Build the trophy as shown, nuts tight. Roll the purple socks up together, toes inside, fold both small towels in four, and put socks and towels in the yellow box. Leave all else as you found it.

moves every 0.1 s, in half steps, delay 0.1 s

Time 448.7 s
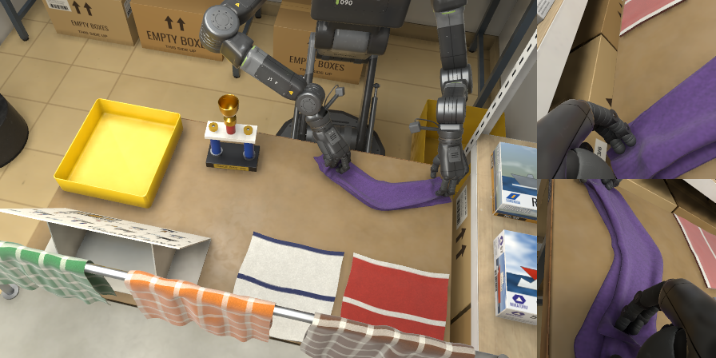C558 R548790450500600500568500426029t515527624i523570625m506574625r491541560l479540554e467713502 L622790432500600500481500598043t515483624i524425625m507425626r490460566l479461559e649777519

R498488502 L498484500500502500500m499499499
R498484502500498500500r499500502 L496478501500504500500
R499478504500496500500t500498500 L496470501500506500500
R497474505500494500500r500500502 L494460499500508500500
R495470505498492500500 L489454496500514500500
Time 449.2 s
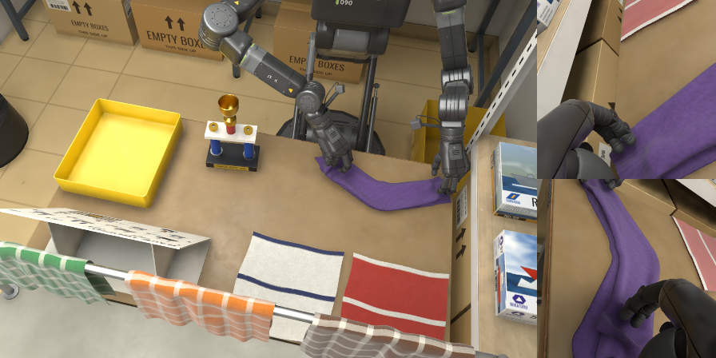C558 R548788450500600500569501427057t515511624i523583625m506583625r490540565l479539559e466711502 L621787432500600500483500599044t515483624i524424625m506424625r490460566l479461559e649776517

R493470507500492500500 L483452493500520500500
R489472510500492500500e487474508 L478454489500526498500
R485476510500490500500e489476508 L473456486500530500500
R487482510500490500500e485482510 L469460485500534500500
R489486510500492500500e491488508 L467460483500534500500
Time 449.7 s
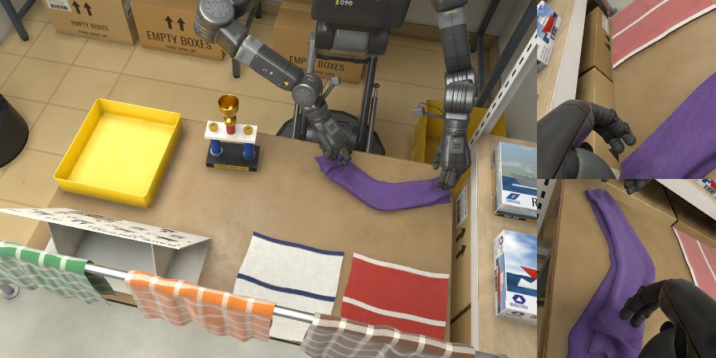C558 R546781452500600500574500432058t515510624i523583625m506583625r490541566l479539559e464706504 L617776429500600500502500600044t515483624i524424625m506424625r490460566l479461559e649771510

R493492507 L467462485500536500500
R497496505500498500500 L469460485498534502500
L471464484498532502500
R500498502 L476468488500528500500
L482476491500520500500
